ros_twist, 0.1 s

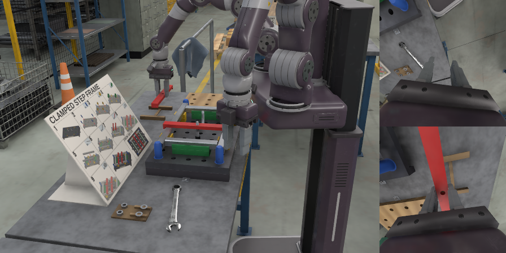R 488 -335 76, 0 0 -100, 98 -20 0, 28. L 231 377 174, 0 -1 -100, -75 66 0, 41. Base. Camera 316 1304 643, 3 -91 -40, -100 -2 -3

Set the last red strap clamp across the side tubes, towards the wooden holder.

right_twist: {linear: {x: -0.057, y: 0.002, z: 0.032}, angular: {x: 0.01, y: 0.01, z: 0.24}}
right_gripper: {position: 0.018}
left_twist: {linear: {x: 0.000, y: 0.000, z: 0.000}, angular: {x: 0.00, y: 0.00, z: 0.00}}
left_gripper: {position: 0.041}
cmd_vel: {linear: {x: 0.000, y: 0.000}, angular: {z: 0.00}}
